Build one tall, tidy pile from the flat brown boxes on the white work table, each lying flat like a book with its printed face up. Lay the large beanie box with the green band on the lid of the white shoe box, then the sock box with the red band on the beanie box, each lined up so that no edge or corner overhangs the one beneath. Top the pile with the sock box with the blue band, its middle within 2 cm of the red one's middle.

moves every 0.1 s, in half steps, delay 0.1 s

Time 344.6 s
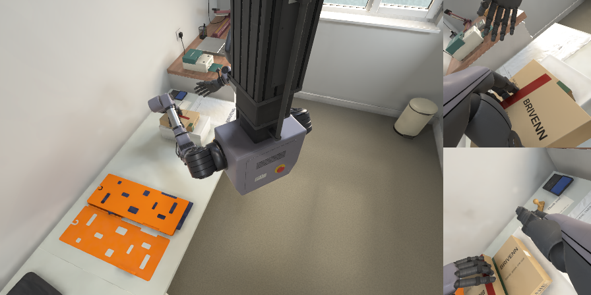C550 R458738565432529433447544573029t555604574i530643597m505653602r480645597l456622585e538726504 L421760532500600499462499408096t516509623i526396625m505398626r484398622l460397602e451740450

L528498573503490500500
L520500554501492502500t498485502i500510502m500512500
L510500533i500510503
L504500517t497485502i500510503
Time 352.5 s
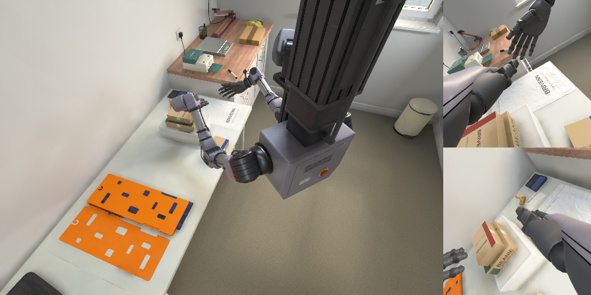C550 R498738559432529433447544573029t555604574i530643597m505653602r480645597l456622585e578725498 L460744520515599508469512406028t556396575i530361602m505347602r480355598l456380589e483741439

R491508465481500487500 L499506490496486483500
R486520446470500481500 L501512483494478471500
R481544432461498476500 L502516480493472464500
R482566423455498472500 L503518479492468460500
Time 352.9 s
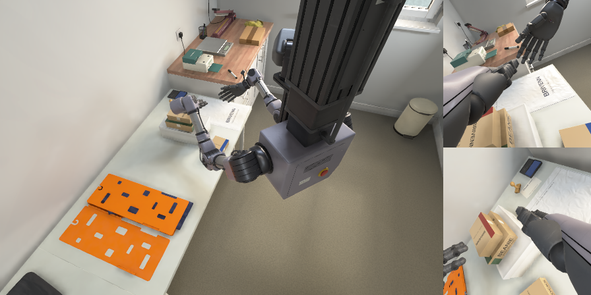C550 R497740552434526429452558566029t555604574i530643597m505653602r480645597l456622585e575728495 L461745519526596507481513403028t556396575i530361602m505347602r480355598l456380589e481743436

R481584419454498471500 L505518478490466458500
R482590423457498471500 L503518476490466458500
R484582435462498474500 L505518478492466457500
R487566448469498479500 L505518478492464457500
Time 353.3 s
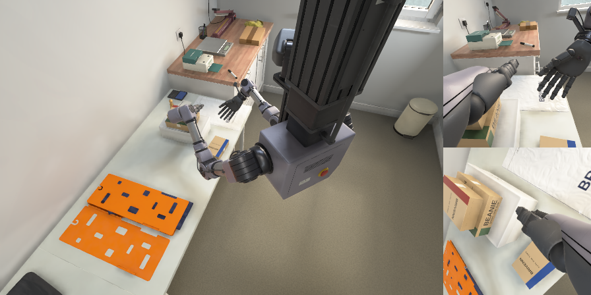C550 R493757535439514422467585541029t555604574i530643597m505653602r480645597l456622585e570731489 L462748514552585511509507401028t556396575i530361602m505347602r480355598l456380589e478749425

R493542467481500487500 L506520476491464455500
R497518484493500495500 L505520475492466457500
L506520476490466458500
L506520476490466458500
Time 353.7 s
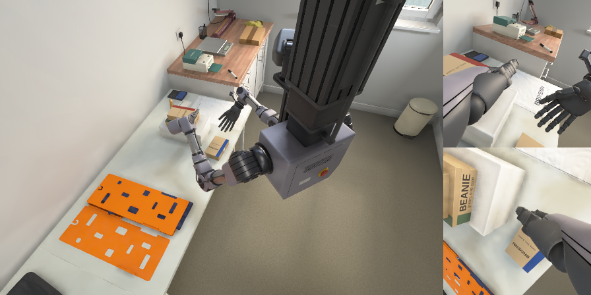C550 R491766527441507420476593527029t555604574i530643597m505653602r480645597l456622585e568731488 L464752509573565523535494407028t556396575i530361602m505347602r480355598l456380589e477755412

L506520476492468457500
L508522475492466457500
L509520474490466458500
L509520474489466457500
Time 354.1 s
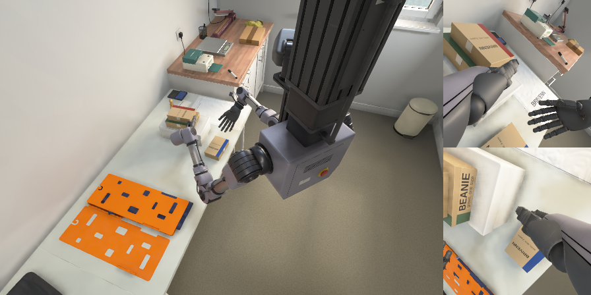C550 R491766527441508420476593527029t555604574i530643597m505653602r480645597l456622585e568731488 L466755505582542539552474419028t556396575i530361602m505347602r480355598l456380589e479760399

L510522475492466457500
L510520475492466457500
L510520475490466458500
L510520475490466458500
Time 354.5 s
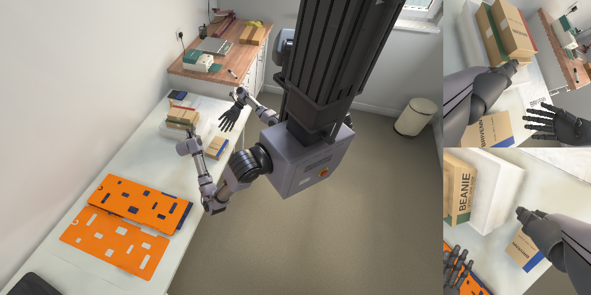C550 R491766527441508420476593527029t555604574i530643597m505653602r480645597l456622585e568731488 L468759500579519559559450437028t556396575i530361602m505347602r480355598l456380589e484764386

L513518475492466457500
L513518475492466457500
L513518475490466458500
L515518477490466458500
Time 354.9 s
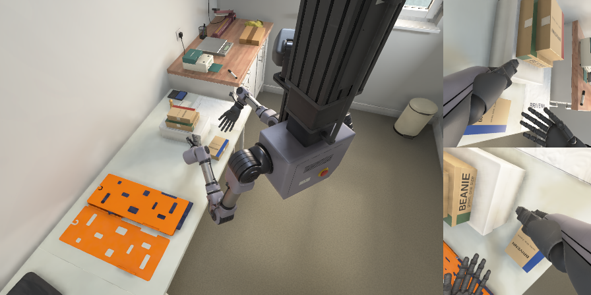C550 R491766527441508420476593527029t555604574i530643597m505653602r480645597l456622585e568731488 L470762495564500577554428455028t556396575i530361602m505347602r480355598l456380589e493767377

L515518477492466457500
L513518478493468458500
L511516480492470462500
L511510485494476471500
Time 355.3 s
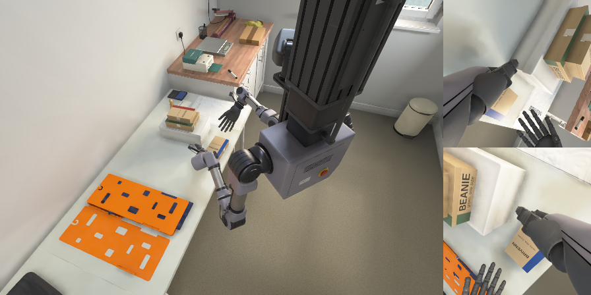C550 R491766527441508420476593527029t555604574i530643597m505653602r480645597l456622585e568731488 L472766490540488591537411472028t556396575i530361602m505347602r480355598l456380589e507769372

L508506491497486481500
L503504495498494491500
hold
hold
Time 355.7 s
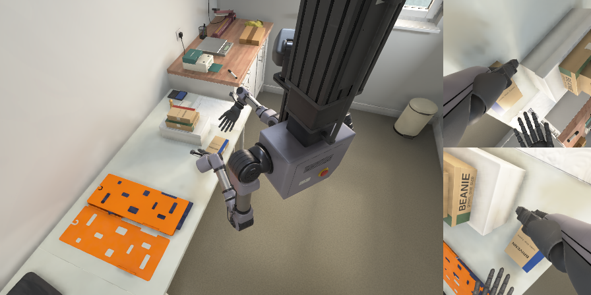C550 R491766527441508420476593527029t555604574i530643597m505653602r480645597l456622585e568731488 L473767488527487595526406480028t556396575i530361602m505347602r480355598l456380589e514770371

hold
R500504500499500498500 L501502502
R499510498 L501508504
R497520497 L502520506
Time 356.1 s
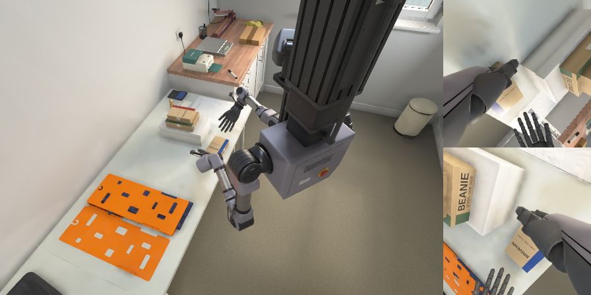C550 R491767527441508420476593526029t555604574i530643597m505653602r480645597l456622585e568731488 L473768488527487595526405480028t556396575i530361602m505347602r480355598l456380589e515770371

R495532491 L504532507
R495544488 L506544510
R494550487 L508548512
R492546488 L506546513
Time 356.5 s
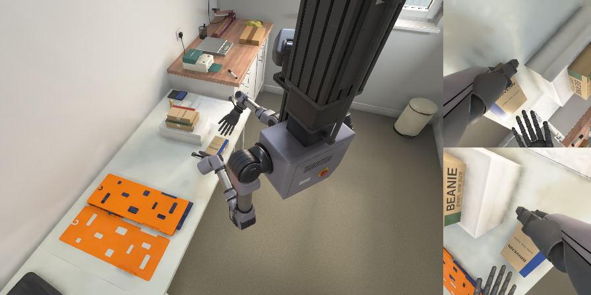C550 R490775525441507419476593526029t555604574i530643597m505653602r480645597l456622585e568730488 L474775490527487595526405480028t556396575i530361602m505347602r480355598l456380589e517770373

R494536487 L505536512
R494520487 L506522513
R493510485 L507510515
R492504488 L508502512
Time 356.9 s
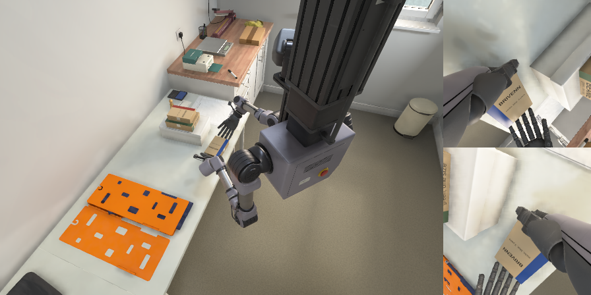C550 R489781523441508420476593527030t555604574i530643597m505654601r480645596l456622585e567728489 L476782493527487595526406480028t556396575i530361602m505346601r480355597l456380589e519770375

R492502488m500499502 L506500510
Rr500498503
R497500490m500497504 Lm500502503
Rm500498503r500496505 Lr500503503
